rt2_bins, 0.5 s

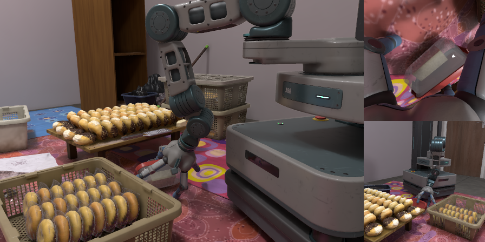R 387 -338 58, 24 -53 -81, 17 -80 57, 123, tips 0 -72 157, 124 0 139, 0 70 157, -124 0 139. Camera 658 589 476, -32 -92 -23, -94 33 -1

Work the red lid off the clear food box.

0 128 129 128 128 128 128 56 128 129 128 128 128 128 128 129 128 128 128 128
